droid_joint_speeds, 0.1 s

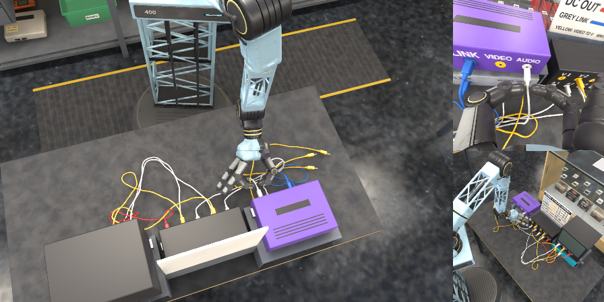R joints -30 63 6 121 27 -61 76, 671 313 128, 80 12 -59, 25 -96 15, 6, tips 0 -17 158, 30 125 157, 0 13 160, -30 125 157. Torso joints 765. Base. Camera 1095 138 1374, -41 5 -91, 0 100 6

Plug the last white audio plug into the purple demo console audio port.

[0.00, 0.00, 0.00, 0.00, 0.00, 0.00, 0.00, 1.00, 0.000, 0.000, 0.000, 0.000, 0.000, 0.000, 0.000, -0.019, 0.000, 0.000, 0.000, 0.000, 0.000, 0.000, 0.000, 0.00]
